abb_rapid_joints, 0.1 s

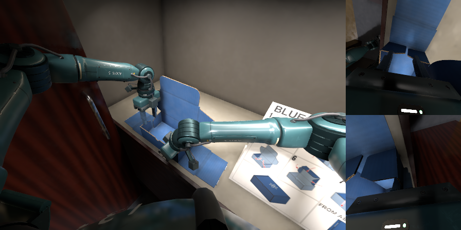R joints 79 12 -102 102 -120 59 38, 400 96 33, 22 36 -90, -87 50 -1, 3. L joints 100 33 -118 78 -72 73 -76, 526 208 81, -8 -2 -100, 90 -43 -7, 54. Torso joints 471. Base. Head 12 42. Camera 107 15 506, 73 15 -67, 20 -98 0
T_ROB_R: MoveAbsJ [78.9,11.5,-101.8,101.7,-119.8,58.6,38.2], vmax, fine, tool0;
T_ROB_R: g_MoveTo 3.2;
T_ROB_L: MoveAbsJ [99.9,33.0,-117.9,77.7,-71.8,73.1,-76.3], vmax, fine, tool0;
T_ROB_L: g_MoveTo 53.7;
Set_torso [471.2];
Set_base [0.0,0.0,0.0];
Set_head [11.5,42.4];

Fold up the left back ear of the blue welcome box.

T_ROB_R: MoveAbsJ [78.4,11.6,-102.0,100.8,-119.0,58.2,37.7], vmax, fine, tool0;
T_ROB_R: g_MoveTo 16.2;
T_ROB_L: MoveAbsJ [98.3,32.2,-118.8,76.0,-71.9,73.3,-76.5], vmax, fine, tool0;
T_ROB_L: g_MoveTo 55.8;
Set_torso [469.5];
